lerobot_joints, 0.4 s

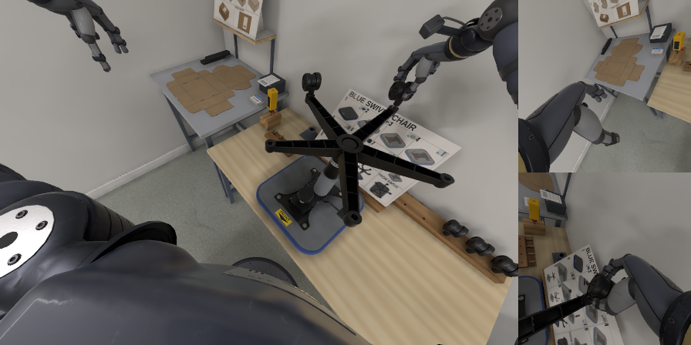R joints 86 29 -62 65 63 -76 17, 724 -197 439, 2 -1 -100, 97 24 1, 46, tips 15 15 124, 23 76 125, 6 76 126, -10 42 56, -22 42 51. L joints 88 90 -50 104 77 -96 34, 429 528 532, 0 0 -100, -91 -42 0, 78, tips 15 0 124, 24 -93 126, 6 -93 125, -10 -40 66, -21 -39 59. Torso joints 730. Base. Head 21 57. Camera 116 25 728, 51 20 -84, 36 -93 0
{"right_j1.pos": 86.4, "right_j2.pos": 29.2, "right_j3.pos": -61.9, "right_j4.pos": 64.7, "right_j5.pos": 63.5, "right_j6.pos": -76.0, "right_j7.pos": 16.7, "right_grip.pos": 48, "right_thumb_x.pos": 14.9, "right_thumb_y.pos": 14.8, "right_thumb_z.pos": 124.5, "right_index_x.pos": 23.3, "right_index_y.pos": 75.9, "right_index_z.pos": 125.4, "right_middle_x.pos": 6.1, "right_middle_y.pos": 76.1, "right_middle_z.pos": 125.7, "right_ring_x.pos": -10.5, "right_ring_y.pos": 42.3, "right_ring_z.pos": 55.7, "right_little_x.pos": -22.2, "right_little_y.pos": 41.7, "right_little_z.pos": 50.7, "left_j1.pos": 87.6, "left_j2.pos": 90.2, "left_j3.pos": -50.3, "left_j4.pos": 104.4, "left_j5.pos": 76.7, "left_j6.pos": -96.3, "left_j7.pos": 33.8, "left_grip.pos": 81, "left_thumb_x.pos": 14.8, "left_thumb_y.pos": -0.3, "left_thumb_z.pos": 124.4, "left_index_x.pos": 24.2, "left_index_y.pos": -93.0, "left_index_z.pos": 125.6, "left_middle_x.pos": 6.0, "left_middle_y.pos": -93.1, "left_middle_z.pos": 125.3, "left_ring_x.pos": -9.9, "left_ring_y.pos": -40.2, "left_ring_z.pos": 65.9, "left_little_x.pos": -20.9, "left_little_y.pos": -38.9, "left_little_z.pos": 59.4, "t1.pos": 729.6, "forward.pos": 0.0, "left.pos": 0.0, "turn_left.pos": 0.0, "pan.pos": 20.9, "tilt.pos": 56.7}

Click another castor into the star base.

{"right_j1.pos": 84.3, "right_j2.pos": 29.6, "right_j3.pos": -62.1, "right_j4.pos": 65.3, "right_j5.pos": 62.6, "right_j6.pos": -74.4, "right_j7.pos": 17.0, "right_grip.pos": 33, "right_thumb_x.pos": 20.2, "right_thumb_y.pos": 62.3, "right_thumb_z.pos": 107.2, "right_index_x.pos": 21.3, "right_index_y.pos": 51.2, "right_index_z.pos": 118.4, "right_middle_x.pos": 5.4, "right_middle_y.pos": 50.2, "right_middle_z.pos": 116.2, "right_ring_x.pos": -10.7, "right_ring_y.pos": 42.5, "right_ring_z.pos": 55.6, "right_little_x.pos": -21.8, "right_little_y.pos": 41.7, "right_little_z.pos": 50.5, "left_j1.pos": 87.6, "left_j2.pos": 89.9, "left_j3.pos": -50.4, "left_j4.pos": 104.2, "left_j5.pos": 76.5, "left_j6.pos": -96.4, "left_j7.pos": 33.8, "left_grip.pos": 81, "left_thumb_x.pos": 14.9, "left_thumb_y.pos": 0.6, "left_thumb_z.pos": 124.3, "left_index_x.pos": 24.2, "left_index_y.pos": -93.0, "left_index_z.pos": 125.6, "left_middle_x.pos": 6.0, "left_middle_y.pos": -93.3, "left_middle_z.pos": 125.4, "left_ring_x.pos": -9.9, "left_ring_y.pos": -40.0, "left_ring_z.pos": 65.8, "left_little_x.pos": -20.6, "left_little_y.pos": -39.0, "left_little_z.pos": 59.5, "t1.pos": 729.6, "forward.pos": 0.0, "left.pos": 0.0, "turn_left.pos": 0.0, "pan.pos": 20.7, "tilt.pos": 56.7}
